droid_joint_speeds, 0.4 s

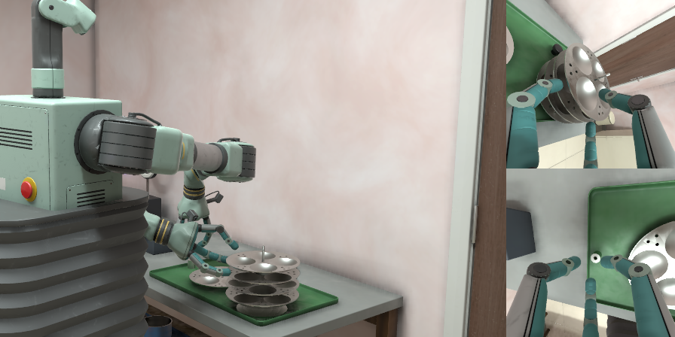R joints 80 1 -96 68 -125 76 1, 578 103 86, 19 22 -96, -63 -72 -29, 36, tips 0 -26 146, 22 13 147, -23 13 147. L joints 52 12 -98 120 4 -73 -87, 397 -183 139, 59 -74 -32, 20 -25 95, 72, tips 0 23 147, 47 -27 147, -48 -27 146. Torso joints 430. Base. Camera -832 -1182 594, 79 60 -15, 61 -79 2

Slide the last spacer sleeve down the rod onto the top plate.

[-0.07, -0.01, -0.02, -0.06, -0.02, -0.06, -0.01, 0.75, 0.000, 0.000, 0.000, 0.000, 0.000, 0.000, 0.000, 0.000, 0.000, 0.32, 0.74, -0.30, 0.06, -0.45, 1.19, -0.16, 0.49, 0.000, 0.000, 0.000, 0.000, 0.000, 0.000, 0.000, 0.000, 0.000, 0.000, 0.000, 0.000, 0.000]
